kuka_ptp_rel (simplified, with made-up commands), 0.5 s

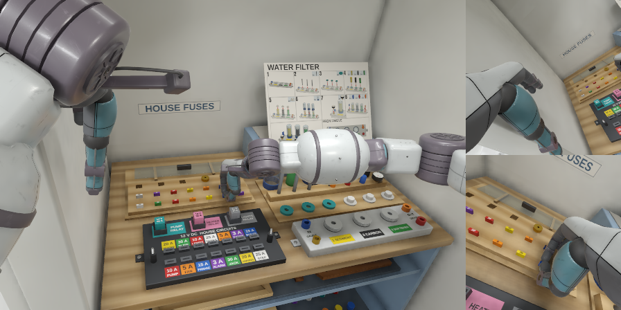R joints 100 30 -88 97 37 -72 87, 824 3 29, 7 14 -99, 98 -17 5, 0, tips 24 47 134, 27 67 136, 9 54 93. L joints 79 72 -14 134 68 -95 38, 574 359 410, 25 9 -96, -97 9 -24, 119, tips 22 14 152, 30 -130 154, 6 -130 154. Torso joints 452. Base. Camera 132 362 650, 75 -41 -52, -44 -90 7

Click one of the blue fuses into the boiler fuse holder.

R: PTP_REL {A1 0.17, A2 0.04, A3 0.15, A4 0.14, A5 0.21, A6 -0.22, A7 -0.11}
R: GRIP(0.4)
R: SET_thumb({thumb_x 1.0, thumb_y 5.0, thumb_z -1.8})
R: SET_index({index_x 1.4, index_y -4.5, index_z -2.7})
R: SET_middle({middle_x 0.1, middle_y 0.3, middle_z -7.3})
